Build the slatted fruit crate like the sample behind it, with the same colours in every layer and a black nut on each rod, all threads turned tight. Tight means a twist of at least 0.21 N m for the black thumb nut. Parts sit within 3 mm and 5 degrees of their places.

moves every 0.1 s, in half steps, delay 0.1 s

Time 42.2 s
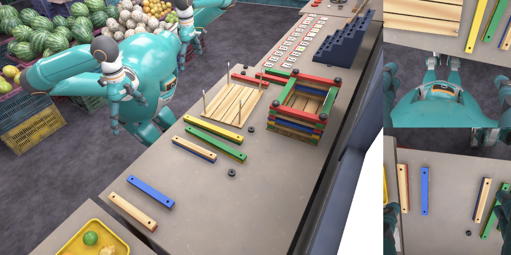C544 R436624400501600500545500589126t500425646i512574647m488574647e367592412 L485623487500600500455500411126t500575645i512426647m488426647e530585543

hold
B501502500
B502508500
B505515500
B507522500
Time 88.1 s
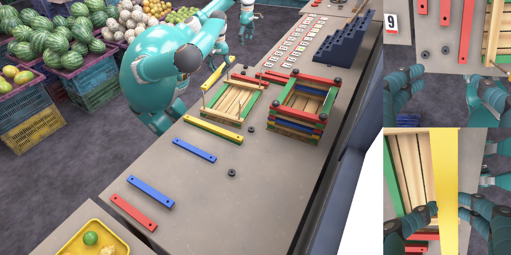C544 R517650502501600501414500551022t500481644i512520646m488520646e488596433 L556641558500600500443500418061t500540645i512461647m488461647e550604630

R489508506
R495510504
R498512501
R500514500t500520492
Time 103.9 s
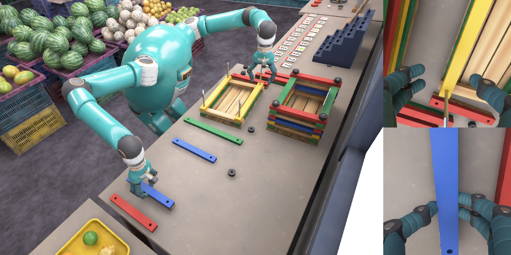C544 R440688369500600500442500418022t500481644i512520646m488520646e389610420 L567659493499600499402500520061t500540645i512462646m488462646e563616566

Rt500523490i500481493m500480493 L572454558502454499500m500499500
R500496500m500481493 L575470561500454500500e503478540
R501478502t500522490 L575502561500454500500
R505458506 L573532560502454499500
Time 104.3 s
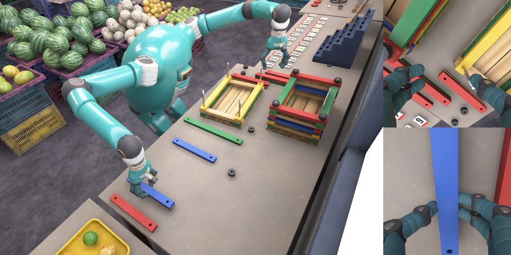C544 R440687369500600500443500418022t500481644i512520646m488520646e389610420 L583650506500600499401499486062t500540645i512461646m488461646e564611575

R522446526i500482493 L572552558502454499500
R541444550e492500506 L569558558502456499500
R555454569500498500500e496504501 L569560558502456499500
R562466578e505500496 L568558556500458500500
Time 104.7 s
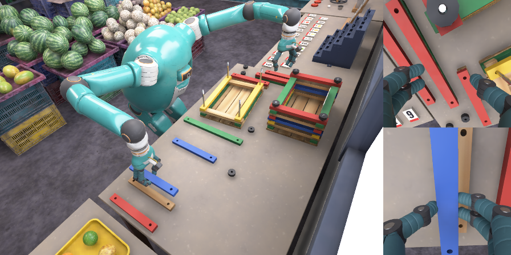C544 R446676377500600500443500418022t500481644i512520646m488520646e387609422 L599662519500600500412500453062t500540645i512461646m488461646e566615584

R564474580500498500500e511500491 L568558556499458498500
R562474581 L568560556500458497500
R565472581502498499500t500521491i500482494 L562554551502460499500
R565472581 L552550541500468500500
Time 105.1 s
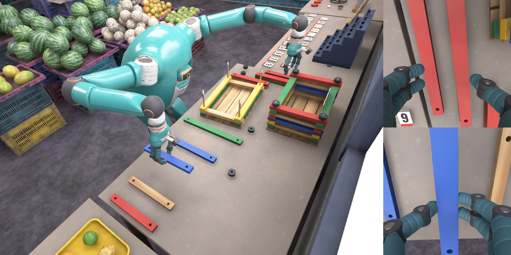C544 R460670395500600499444499417022t500481644i512520646m488520646e389610420 L614675531500600500432500427062t500540645i512461646m488461646e567621589

R564472580502498499500 L534540527499478498500
R564472580502496499500 L518528517502488499500
R564472580 L508514507
R564474580m500482494
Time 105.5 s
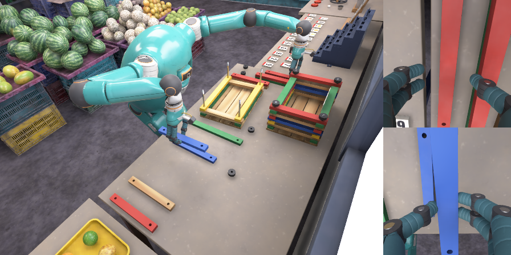C544 R474663413500600499446499416022t500481645i512520646m488520646e398609415 L620682536500600500443500418062t500540645i512461646m488461646e568626589

R564474580501498502500 L500500500499500498500
R565472581
R565472581502498499500t500520492i500483494
R563472582m500483494e599488487
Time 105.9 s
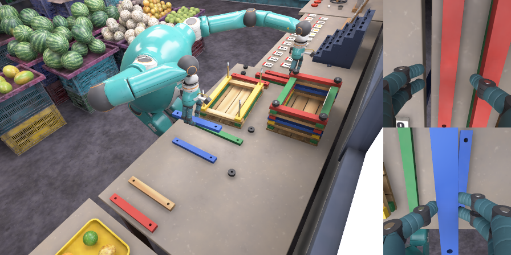C544 R488657431499600499447499415022t500481645i512520646m488520646e416610407 L621683536500600500443500418062t500540645i512461646m488461646e568626590

R562472581500498500500e605484495
R562472578500498500500 L500500500
R559476573502498499500
R552480564
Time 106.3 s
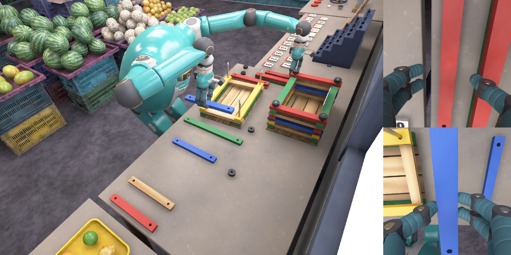C544 R502651448499600500448499414022t500480645i512520646m488520646e439607406 L621683536500600500443500418062t500540645i512461646m488461646e568626590

R537486548t500519492i500484494m500484494
R522492529
R510498513
hold
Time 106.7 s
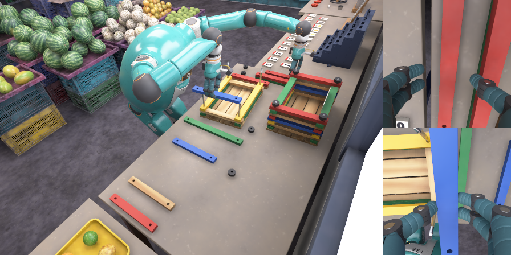C544 R509649457500600500449500414022t500480645i512520646m488520646e454606409 L621683536500600500443500418062t500540645i512461646m488461646e568626590

hold
R500500500
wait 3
R509502511500498500500
R518502524
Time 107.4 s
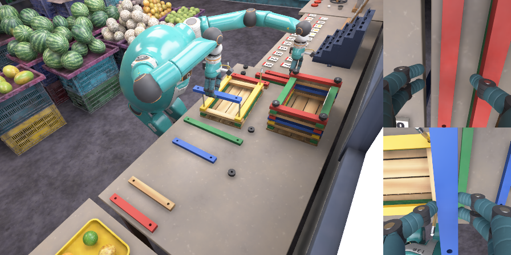C544 R509649458500600500449500414022t500480645i512520646m488520646e455606409 L621683536500600500443500418062t500540645i512461646m488461646e568626590

R522504529e533492513
R521508527502500499500
R515508519
R507510510
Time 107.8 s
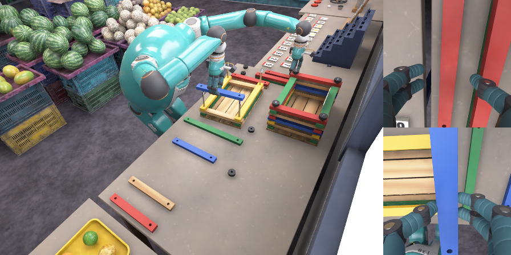C544 R513650463500600500449501414022t500480645i512520646m488520646e461605411 L621683536500600500443500418062t500540645i512461646m488461646e568626590

R502512503
R498514501
R500514500
R500516500
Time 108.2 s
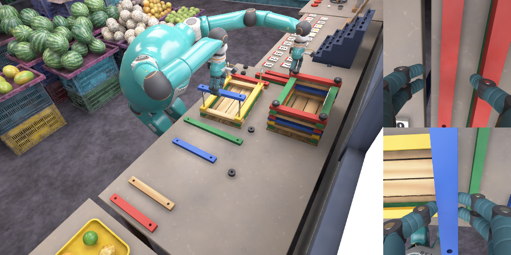C544 R514652465500600501449501414022t500480645i512520646m488520646e462606411 L621683536500600500443500418062t500540645i512461646m488461646e568626590

R500522500
R499526498
R499524498
R500520500
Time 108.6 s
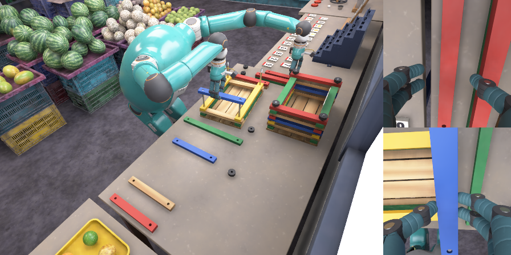C544 R514657464500600501449501414022t500480645i512520646m488520646e462608411 L621683536500600500443500418062t500540645i512461646m488461646e568626590

hold
hold
R500500500
hold
R500504500
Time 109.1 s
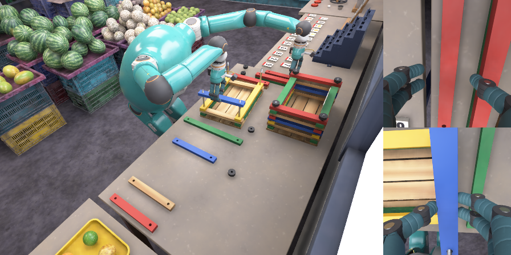C544 R514660464500600501449501414022t500480645i512520646m488520646e463609410 L621683536500600500443500418062t500540645i512461646m488461646e568626590

R500522500497500502500
R498546501495500504500
R498564501
R500568500e505522496
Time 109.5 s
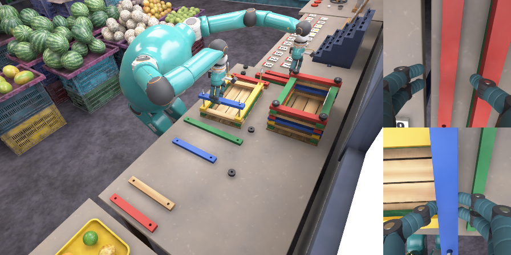C544 R514665464499600499449499414022t500480645i512520646m488520646e464611410 L621683536500600500443500418062t500540645i512461646m488461646e568626590

R500554500
R498534501
R498516501
hold
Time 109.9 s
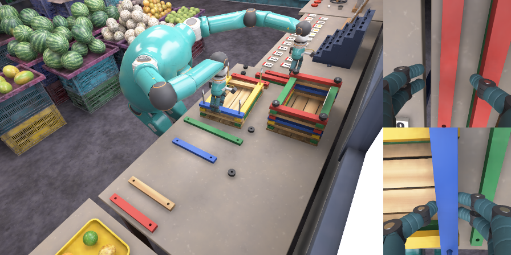C544 R514677465499600499449498414022t500480645i512520646m488520646e465615410 L621683536500600500443500418062t500540645i512461646m488461646e568626590

hold
R500500500t500510497i500492498m500492498
R500498500t500501500i500499500m500499500
Rt500499500i500501500m500501500
R500494500t500498500i500503500m500503500
R499474498t500497500i500504500m500504500
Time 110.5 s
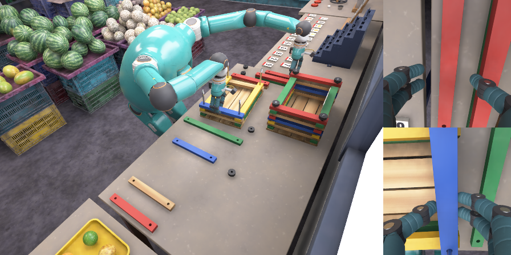C544 R514677465499600499449498414025t500479645i512521647m488521647e465616410 L621683536500600500443500418062t500540645i512461646m488461646e568626590

R494454489t500492500i500508500m500508500
R474462462500502500500t500483500i500515500m500515500
R453480435500504500500i500514500m500514500
R439498421500504500500
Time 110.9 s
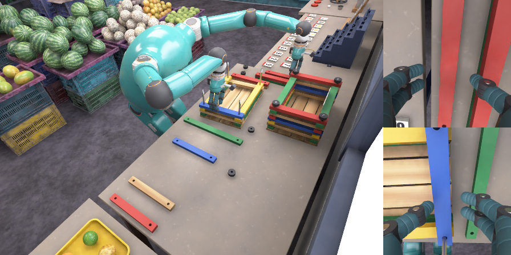C544 R512670461499600499449498414041t500470646i512529647m488529647e460613408 L621683536500600500443500418062t500540645i512461646m488461646e568626590

R438514419500504500500
R441526419502504499500t500498500
R441532419502504499500
R442536421500504500500m500501500
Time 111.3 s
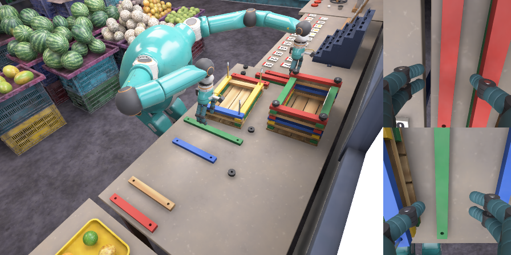C544 R499672443500600500446500416060t500461645i512538647m488538647e435613404 L621683536500600500443500418062t500540645i512461646m488461646e568626590

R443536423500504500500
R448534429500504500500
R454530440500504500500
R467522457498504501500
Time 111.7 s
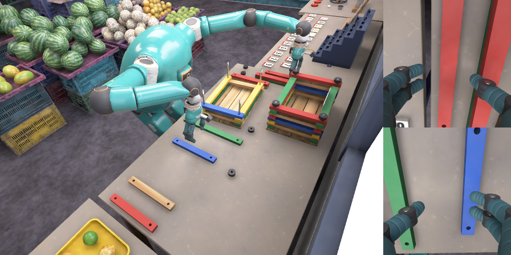C544 R486680427500600500443500418061t500460645i512538647m488539647e415612407 L621683536500600500443500418062t500540645i512461646m488461646e568626590

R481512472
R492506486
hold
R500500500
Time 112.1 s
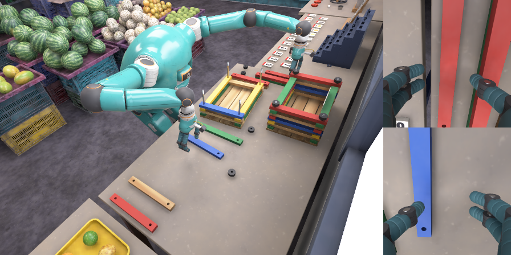C544 R481683420500600500442500419062t500460645i512539647m488539647e409611409 L621683536500600500443500418062t500540645i512461646m488461646e568626590

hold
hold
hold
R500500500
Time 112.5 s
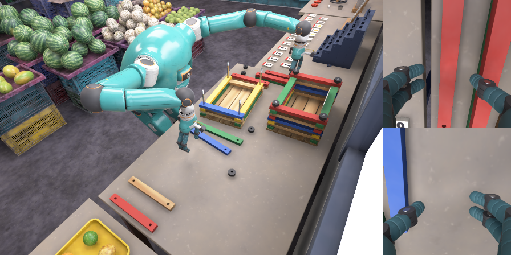C544 R481683420500600500442499419062t500460645i512539647m488539647e409611409 L621683536500600500443500418062t500540645i512461646m488461646e568626590

R508498507502502499500
R529492521500508500500
R550494535500512500500
R564502547500516500500e576510477
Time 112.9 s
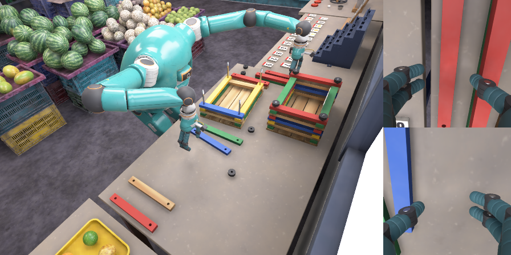C544 R484683422500600500440500420062t500460645i512539647m488539647e412612408 L620682536500600500443500418062t500540645i512461646m488461646e568626590

R561506547500516500500e579510482
R544504534500512500500
R523504520
R510500507
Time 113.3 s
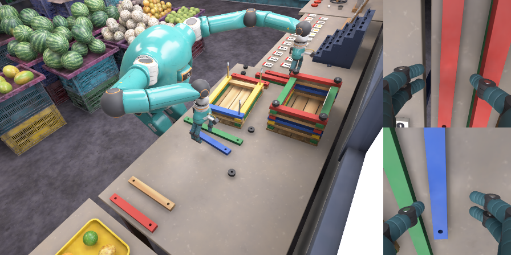C544 R496683431500600500431500427062t500460645i512539647m488539647e428615404 L621683536500600500443500418062t500540645i512461646m488461646e568626590

hold
hold
R503524498500502500500t500503500i500497500m500497500
R506544498t500512500i500488500m500488500
